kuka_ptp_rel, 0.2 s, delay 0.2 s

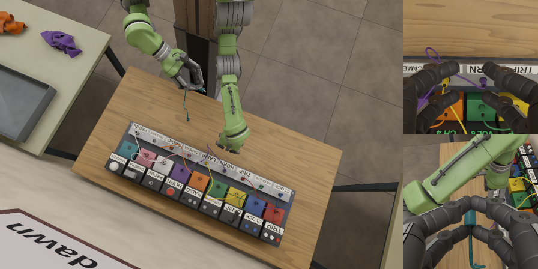R joints -39 -18 81 89 90 -141 123, 322 176 491, 6 75 -66, 100 -7 0, 0, tips 18 -4 145, 18 5 146, -18 8 145, -18 -10 146. L joints 26 -26 74 65 62 -150 -55, 416 363 212, 0 0 -100, 1 100 0, 24, tips 18 20 147, 18 -20 147, -18 -20 147, -18 20 147. Torso joints 825. Base. Camera 656 338 1237, -23 -10 -97, -40 92 0

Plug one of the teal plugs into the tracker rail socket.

R: PTP_REL {A1 1.76, A2 -6.16, A3 2.18, A4 -0.47, A5 2.28, A6 -4.93, A7 -1.84}
L: PTP_REL {A1 0.11, A2 0.19, A3 -0.14, A4 -0.10, A5 0.00, A6 0.04, A7 -0.13}
L: GRIP(24.3)
